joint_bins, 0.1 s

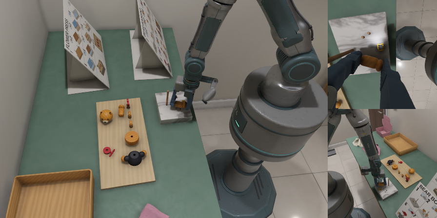R joints 7 33 137 3 10 -83, 389 -42 65, 1 1 -100, -96 29 0, 51. Torso joints 249. Base. Camera 585 723 970, -8 -63 -77, -100 6 5

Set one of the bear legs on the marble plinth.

127 129 128 128 128 130 118 128 128 128 128
